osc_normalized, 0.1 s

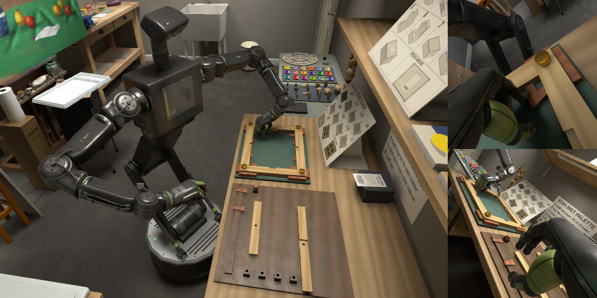R 384 -221 152, 8 50 -86, 14 85 51, 36, tips 15 22 124, 24 72 125, 6 72 125, -10 40 66, -22 39 59. L 255 408 35, 0 0 -100, 82 58 0, 19, tips 15 -23 125, 15 -70 126, 7 -43 72, -10 -40 64, -22 -40 58. Base. Camera 934 -697 926, -52 60 -61, 77 64 -3

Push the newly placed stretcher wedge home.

[0.002, 0.000, -0.001, 0.000, 0.000, 0.000, 0.26, 0.000, 0.000, 0.000, 0.000, 0.000, 0.000, 0.000, 0.000, 0.000, 0.000, 0.000, 0.000, 0.000, 0.000, 0.000, 0.006, 0.006, 0.001, 0.000, 0.000, 0.000, 0.62, 0.000, 0.000, 0.000, 0.000, 0.000, 0.000, 0.000, 0.000, 0.000, 0.000, 0.000, 0.000, 0.000, 0.000, 0.000, 0.000, 0.000, 0.000]
